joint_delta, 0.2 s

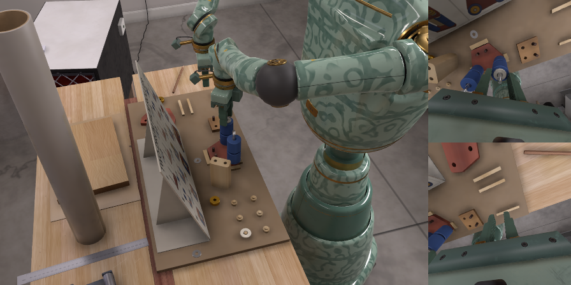R joints 89 69 -114 121 -128 80 -133, 349 -323 112, 0 0 -100, -25 -97 0, 20. L joints 90 -10 -110 83 113 -84 77, 356 -112 127, 0 0 -100, -65 -76 0, 35. Torso joints 442. Base. Camera 679 791 959, -21 -68 -70, -94 33 -3

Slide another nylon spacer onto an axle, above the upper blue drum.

R500500500501500500501500 L531513511539517491522504 B500500500
